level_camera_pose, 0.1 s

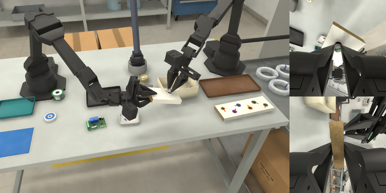R 35 577 672, 92 25 29, 22 -97 14, 17. L 102 570 710, -43 84 -32, 67 6 -74, 14. Camera 1562, 0 65 76, 100 0 0
R509644418592525529522403514017 L526643427457584468567506426014

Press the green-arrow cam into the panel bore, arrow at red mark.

R509644418592525529522403514007 L526643427457584468567506426004
